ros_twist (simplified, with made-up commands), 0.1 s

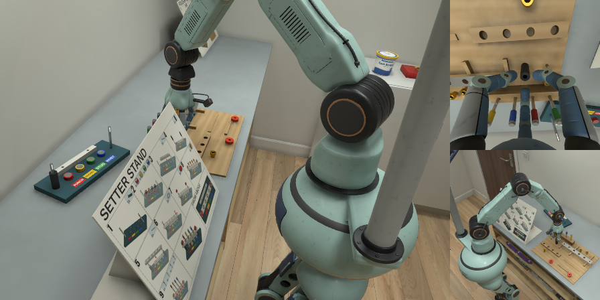R 441 -242 80, 0 1 -100, 56 83 0, 32, tips 0 -24 146, 21 12 147, -21 12 146. Base. Camera 172 728 688, 10 -83 -56, -98 -18 10

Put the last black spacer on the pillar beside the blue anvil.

twist: {linear: {x: 0.000, y: -0.001, z: -0.040}, angular: {x: -0.08, y: 0.02, z: 0.00}}
gripper: {position: 0.032}
thumb: {thumb_x: 0.000, thumb_y: 0.000, thumb_z: 0.000}
index: {index_x: 0.000, index_y: 0.000, index_z: 0.000}
middle: {middle_x: 0.000, middle_y: 0.000, middle_z: 0.000}
cmd_vel: {linear: {x: 0.000, y: 0.000}, angular: {z: 0.00}}
